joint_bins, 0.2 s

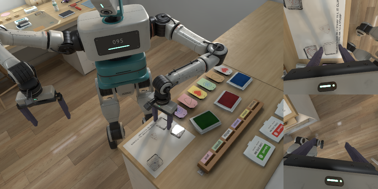R joints -22 118 28 117 -65 82 -143, 374 -346 166, 0 0 -100, 0 -100 0, 128. L joints 80 37 -87 109 82 -90 20, 418 130 16, 0 0 -100, -79 -61 0, 68. Torso joints 299. Base. Camera 972 -34 834, -68 10 -73, 22 97 -8

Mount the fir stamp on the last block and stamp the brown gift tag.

128 128 128 128 128 128 128 255 128 128 128 128 128 128 128 93 128 128 128 128
